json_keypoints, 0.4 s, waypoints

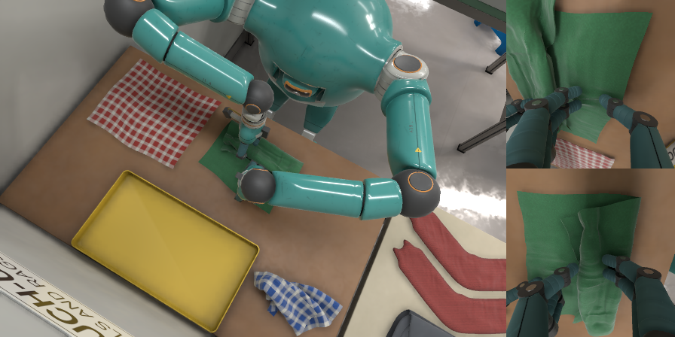R 379 -31 832, 10 2 -100, -99 -3 -10, 34, tips 0 -26 145, 12 25 146, -12 25 147. L 465 13 823, -25 -21 -95, 97 0 -26, 25, tips 0 21 146, 12 -21 147, -12 -21 147. Base. Camera 700 101 1669, -31 -10 -95, -49 87 7
{"right": {"points": [367.4, -32.7, 951.5, 405.8, -29.7, 834.6, 352.1, -31.5, 829.4], "thumb": [0.0, -26.2, 145.0], "index": [11.5, 24.5, 146.1], "middle": [-11.5, 25.2, 146.6]}, "left": {"points": [495.1, 38.6, 936.5, 486.5, 13.4, 817.4, 443.5, 13.6, 828.7], "thumb": [0.0, 21.1, 145.7], "index": [11.5, -20.5, 146.6], "middle": [-11.5, -20.5, 146.9]}, "base": [0.0, 0.0, 0.000]}

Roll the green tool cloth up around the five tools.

{"right": {"points": [356.8, -32.7, 950.1, 396.5, -29.8, 833.4, 340.0, -31.7, 827.9], "thumb": [0.0, -26.5, 145.1], "index": [11.5, 26.0, 146.6], "middle": [-11.5, 27.5, 147.2]}, "left": {"points": [495.6, 38.4, 933.5, 488.3, 13.4, 813.8, 440.8, 13.6, 826.7], "thumb": [0.0, 25.6, 145.8], "index": [11.5, -20.9, 147.0], "middle": [-11.5, -20.4, 146.9]}, "base": [-0.1, 0.0, 0.000]}
